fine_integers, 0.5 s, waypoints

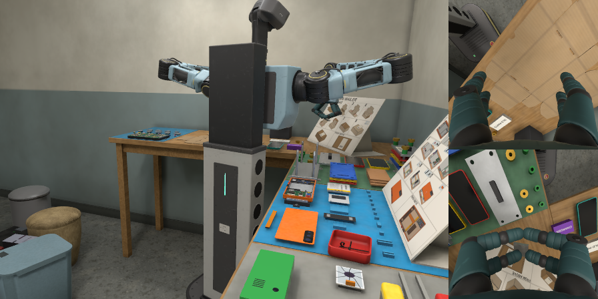R 360 -178 164, -6 8 -99, 8 99 8, 0, tips 19 -6 109, 19 7 109, -19 10 108, -19 -10 107. L 331 369 154, 0 0 -100, 50 87 0, 112, tips 19 66 131, 19 -66 131, -19 -66 131, -19 66 131. Base. Camera -1024 -600 321, 80 56 -21, 58 -82 1
36033,-17802,16392,-1182,-30697,-1199,0,1858,-629,10851,1857,672,10857,-1857,1026,10752,-1857,-997,10744,33119,36901,15403,-8106,-30343,18,11170,1857,6606,13107,1857,-6600,13108,-1857,-6600,13109,-1857,6607,13106,0,0,0

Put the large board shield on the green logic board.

35661,-10004,15237,34,-30737,-81,0,1858,-558,10742,1857,571,10714,-1857,1056,10726,-1857,-1025,10714,33125,36968,15387,-8109,-30349,23,11170,1857,6611,13104,1857,-6606,13105,-1857,-6606,13105,-1857,6614,13101,9,9,2
